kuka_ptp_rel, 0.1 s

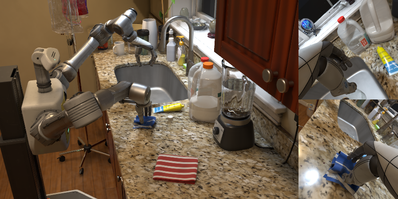R joints -50 135 68 127 131 -37 -15, 485 -158 949, 2 5 -100, 34 94 5, 47, tips 18 44 134, 25 107 136, 7 107 135, -12 108 131. L joints 112 60 -62 95 -91 95 -123, 563 101 1132, 2 0 -100, -100 6 -2, 40, tips 14 -23 134, 25 -79 135, 6 -79 135, -11 -79 131. Torso joints 514. Camera 235 -1498 1730, 19 88 -44, 97 -22 -3

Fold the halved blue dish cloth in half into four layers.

R: PTP_REL {A1 0.84, A2 -0.61, A3 0.44, A4 0.78, A5 0.46, A6 -0.62, A7 0.37}
R: GRIP(47.7)
L: GRIP(40.7)
